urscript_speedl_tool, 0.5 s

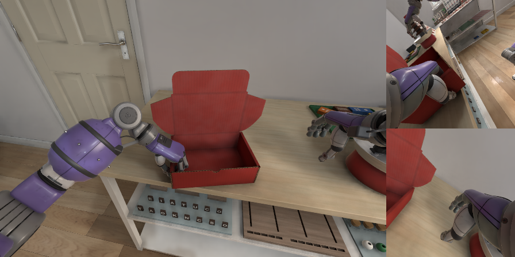R 328 297 333, -4 97 22, 14 -21 97, 63, tips 15 8 124, 21 86 125, 4 85 125, -13 87 122. L -61 417 333, 4 100 0, -99 4 11, 3, tips 15 -37 124, 18 -56 125, 2 -54 122, -12 -52 121. Base. Camera 1198, 0 59 81, 100 0 0

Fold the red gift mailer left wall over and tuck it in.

speedl(in_tool([0.000, 0.000, 0.000, 0.00, 0.00, 0.00]), a=5) # right
rq_move(89) # right
set_thumb([0.000, 0.000, 0.000]) # right
set_index([0.000, 0.000, 0.000]) # right
set_middle([0.000, 0.000, 0.000]) # right
set_ring([0.000, 0.000, 0.000]) # right
speedl(in_tool([0.000, 0.000, 0.000, 0.00, 0.00, 0.00]), a=5) # left
rq_move(255) # left
set_thumb([0.000, 0.000, 0.000]) # left
set_index([0.000, 0.000, 0.000]) # left
set_middle([0.000, 0.000, 0.000]) # left
set_ring([0.000, 0.000, 0.000]) # left
set_base([0.231, -0.024, 0.483])
